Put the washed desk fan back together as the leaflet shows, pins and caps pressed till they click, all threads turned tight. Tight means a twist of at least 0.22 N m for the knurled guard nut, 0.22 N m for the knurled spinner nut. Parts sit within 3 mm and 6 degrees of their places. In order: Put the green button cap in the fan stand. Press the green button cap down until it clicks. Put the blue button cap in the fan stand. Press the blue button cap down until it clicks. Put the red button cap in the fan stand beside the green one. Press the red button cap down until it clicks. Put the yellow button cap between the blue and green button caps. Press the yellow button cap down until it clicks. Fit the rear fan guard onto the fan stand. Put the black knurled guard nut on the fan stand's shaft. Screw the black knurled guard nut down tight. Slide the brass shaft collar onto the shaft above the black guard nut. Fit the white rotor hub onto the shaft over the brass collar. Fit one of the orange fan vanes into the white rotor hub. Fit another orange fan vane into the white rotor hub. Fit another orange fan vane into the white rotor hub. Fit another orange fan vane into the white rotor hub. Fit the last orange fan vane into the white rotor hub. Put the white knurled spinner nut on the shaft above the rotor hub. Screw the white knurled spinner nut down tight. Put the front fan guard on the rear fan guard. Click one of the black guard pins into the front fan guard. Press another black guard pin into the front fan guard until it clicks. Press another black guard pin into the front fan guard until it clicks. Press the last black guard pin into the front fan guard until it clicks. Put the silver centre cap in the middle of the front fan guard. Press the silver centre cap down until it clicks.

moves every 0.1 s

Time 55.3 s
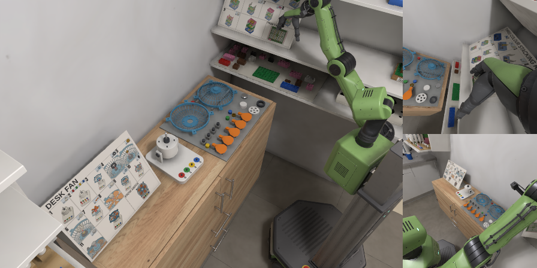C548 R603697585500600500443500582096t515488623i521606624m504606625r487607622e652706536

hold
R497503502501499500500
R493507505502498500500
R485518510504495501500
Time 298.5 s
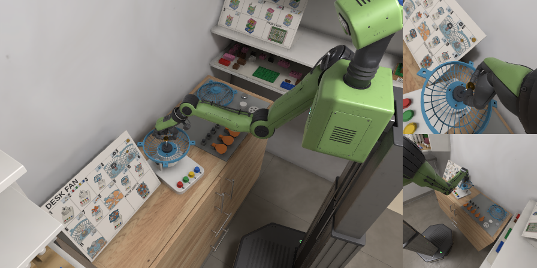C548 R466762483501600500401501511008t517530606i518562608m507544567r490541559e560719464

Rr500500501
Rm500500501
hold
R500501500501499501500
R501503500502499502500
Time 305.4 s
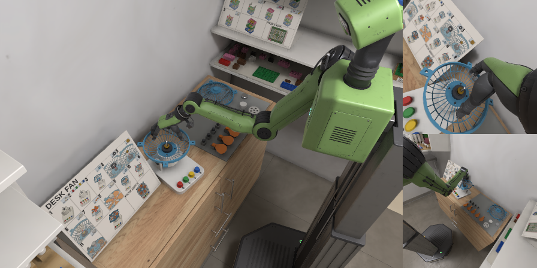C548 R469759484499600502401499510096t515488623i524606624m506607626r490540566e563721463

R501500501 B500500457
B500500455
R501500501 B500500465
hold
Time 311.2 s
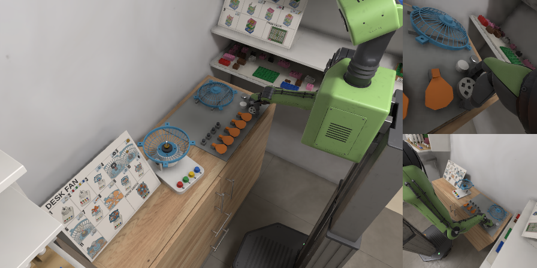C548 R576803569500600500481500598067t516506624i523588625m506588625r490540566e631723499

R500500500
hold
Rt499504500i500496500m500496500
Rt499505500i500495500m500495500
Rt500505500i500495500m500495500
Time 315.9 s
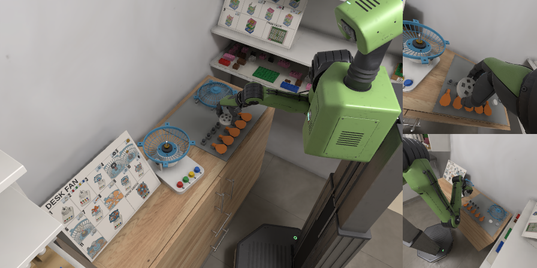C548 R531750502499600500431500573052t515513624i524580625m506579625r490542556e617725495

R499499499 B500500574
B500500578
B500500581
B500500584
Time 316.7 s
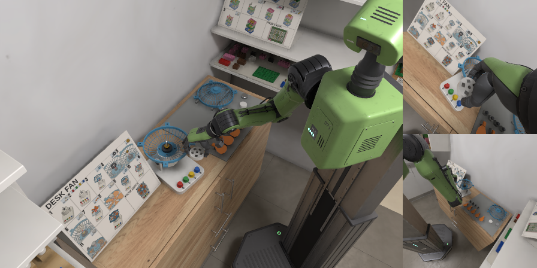C548 R498749451500600499405500530052t515513624i524580625m506579625r490542556e578725488

B500500588
B500500587
B500500586
B500500585
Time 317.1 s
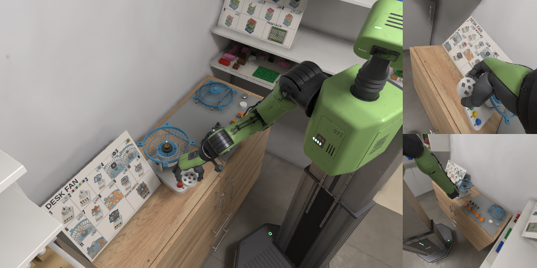C548 R491749421500600499400500505052t515513624i524580625m506579625r490542556e560725476

B500500582
B500500580
B500500576
B500500573
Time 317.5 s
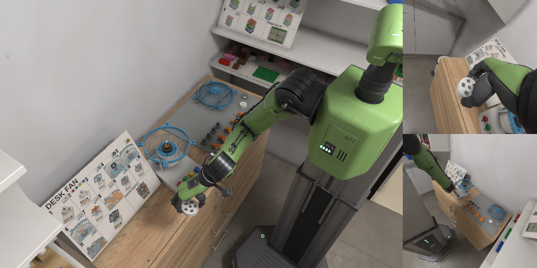C548 R493749392500600499402500481052t515513624i524580625m506579625r490542556e546725462

B500500569
B500500565
R500500500 B500500559
B500500554
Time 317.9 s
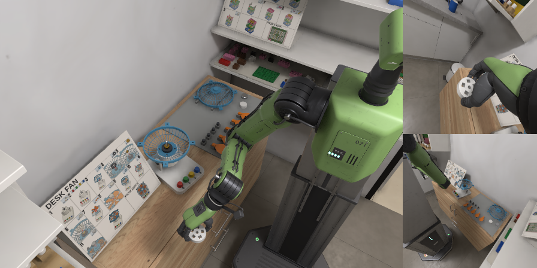C548 R498749372500600499406500465052t515513624i524580625m506579625r490542556e538725448

B500500549
B500500544
B500500537
R500500501 B500500531
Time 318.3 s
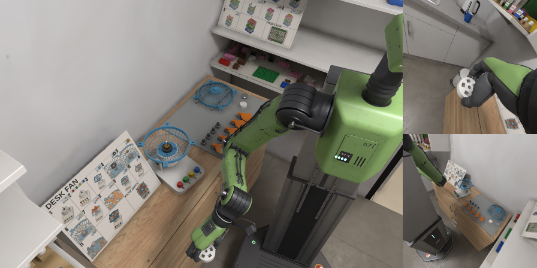C548 R505749355500600499413500451052t515513624i524580625m506579625r490542556e534725438

B500500525
B500500519
B500500512
hold
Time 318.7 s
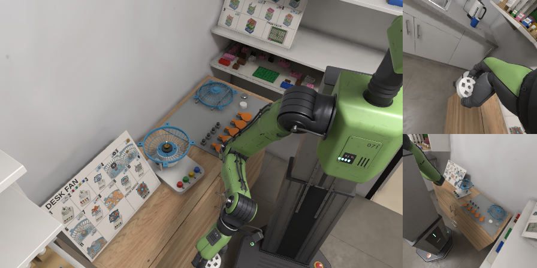C548 R509750349500600499416500446052t515513624i524580625m506579625r490542556e532725434

B503500497
B511500487
R500500500 B520500475
B529499463
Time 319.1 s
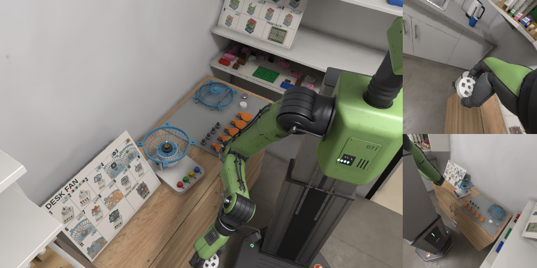C548 R506749349500600499414499449052t515513624i524580625m506579625r490542556e531724433

B537498452
R499501499 B545498444
B551497438
R499501500 B556496431
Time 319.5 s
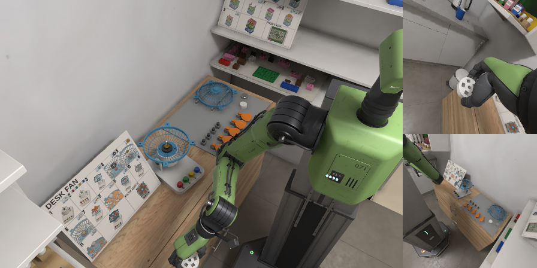C548 R490749350500600499407499463052t515513624i524580625m506579625r490542556e528724429

B560496425
R499500501 B563495423
B564495421
B565495420
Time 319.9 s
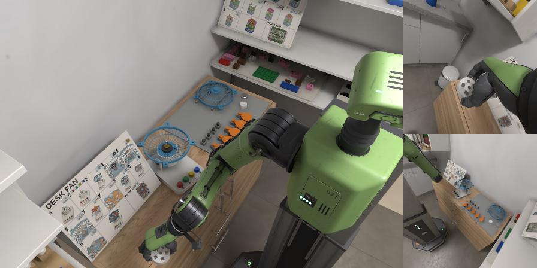C548 R467750357500600500401500485052t515513624i524580625m506579625r490542556e522724425

B564495422
B561495424
B558496429
B554496435
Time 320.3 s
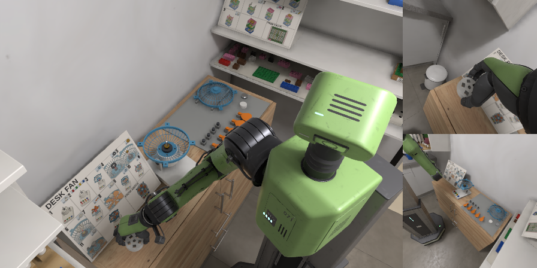C548 R446750367500600500400500508052t515513624i524580625m506579625r490542556e516724421

B548497442
B540497451
R501499500500500500500 B532498461
B524498472
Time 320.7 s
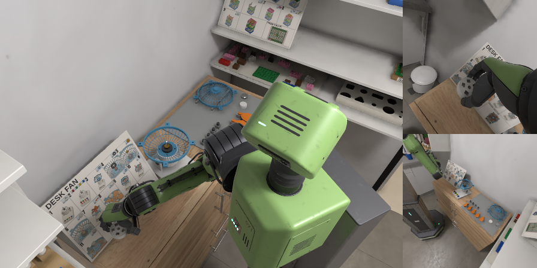C548 R434750377500600500402500522052t515513624i524580625m506579625r490542556e511724420

B515499483
R501499499 B506499493
B500499493
B499499486
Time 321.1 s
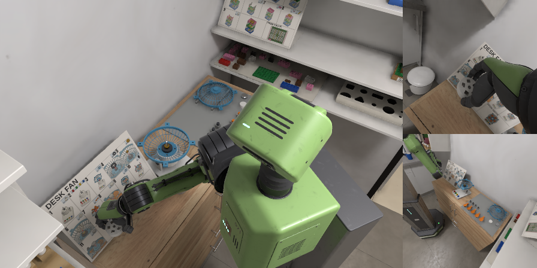C548 R431750379500600500403500526052t515513624i524580625m506579625r490542556e509725419

B499499474
R500500501 B499499465
B499499457
R500500501 B499499450
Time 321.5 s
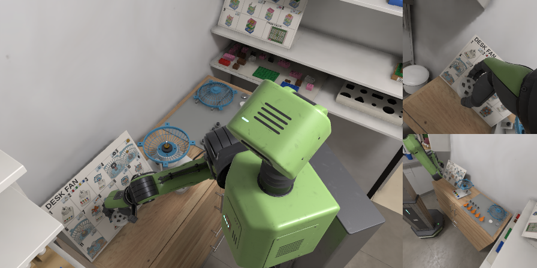C548 R435750390500600500406500534052t515513624i524580625m506579625r490542556e516724422

B499499443
B498499437
B498499431
B498499426
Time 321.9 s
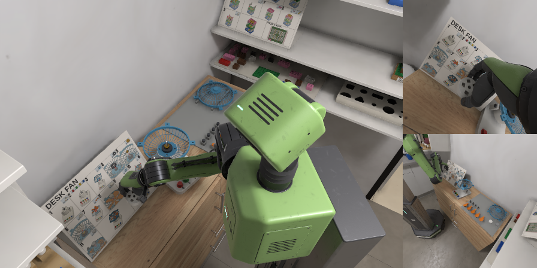C548 R445750409500600500414500551052t515513624i524580625m506579625r490542556e531724427

R501500500 B498499421
B497499419
B497499416
B497499415
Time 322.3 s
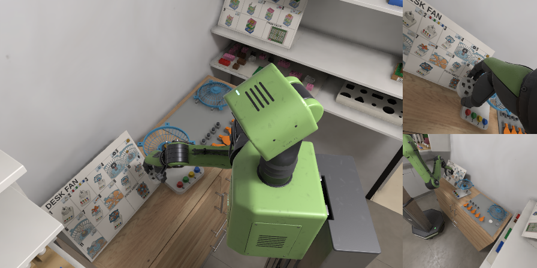C548 R464750432500600500428500570052t515513624i524580625m506579625r490542556e552724429

B497499415
B497499416
B497499418
B497499422
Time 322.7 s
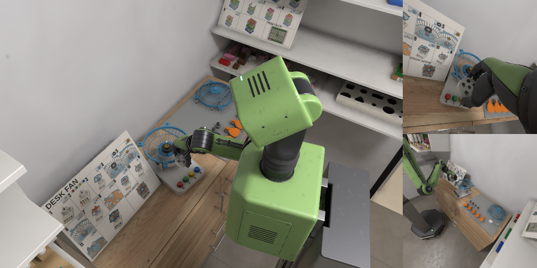C548 R488750449500600500447500585052t515513624i524580625m506579625r490542556e573724425

B497499426
B497499431
B497499438
B498499445
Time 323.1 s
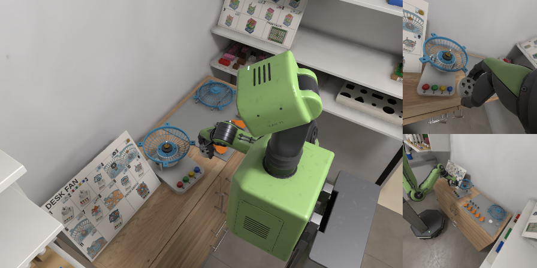C548 R511750459500600500465500594052t515513624i524580625m506579625r490542556e589724419

R499499500 B498498453
B498498462
B498498471
B499498479
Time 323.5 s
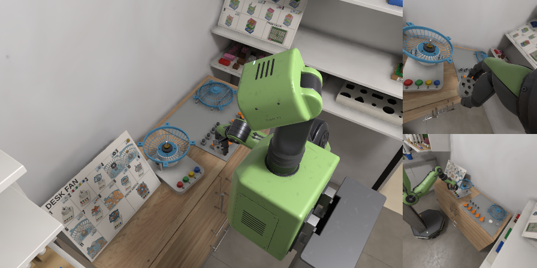C548 R524750463500600500476500597052t515513624i524580625m506579625r490542556e598724413

R499500500 B499498489
hold
hold
hold
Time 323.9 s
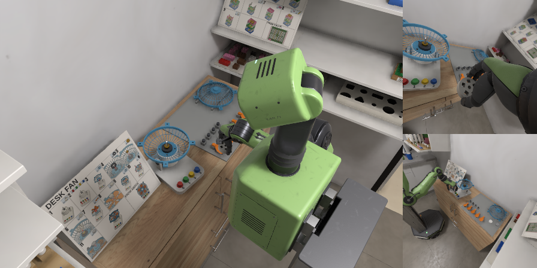C548 R528750463500600500479500598052t515513624i524580625m506579625r490542556e599724412

hold
hold
R494502504500499500500 B500500500
R486504509500497500500
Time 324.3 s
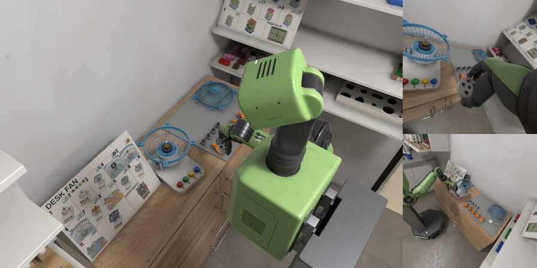C548 R527750464500600500478500598052t515513624i524580625m506579625r490542556e598725412

R472507517499494499500
R460509523499491499500
R448508524499489500500
R442505523499487500500
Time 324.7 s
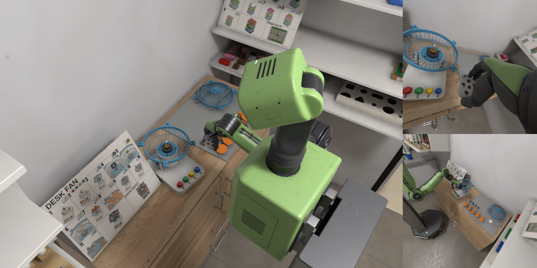C548 R512753472501600499467502594052t515513624i524580625m506579625r490542556e580730414

R439500519500485500500
R438497515500484501500
R437495511501484501500
R438495509501484501500
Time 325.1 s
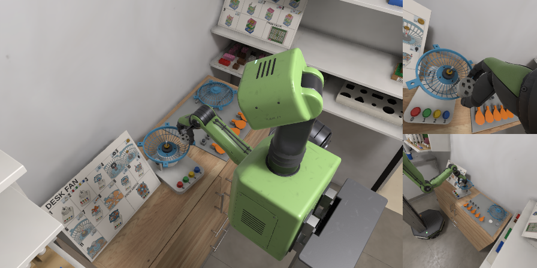C548 R485753479501600498446502584052t515513624i524580625m506579625r490542556e553729418

R446502508501486501500
R456509507502490501500
R475514505501494501500
R491513502
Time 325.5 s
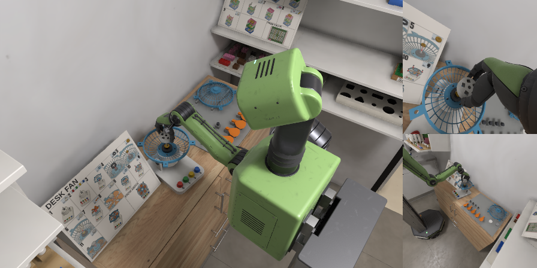C548 R467756483501600499434501575052t515513624i524580625m506579625r490542556e538725420

R499509500
hold
hold
hold
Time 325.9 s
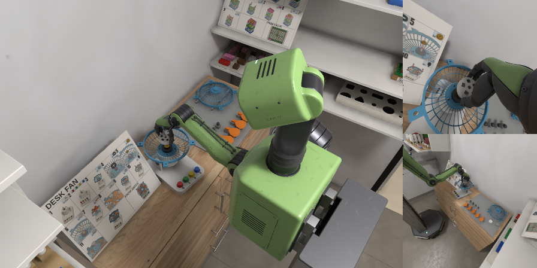C548 R466758483500600499434500575052t515513624i524580625m506579625r490542556e538725420

R501502501500501500500
R502503502499502501500
R501504501
R500504500
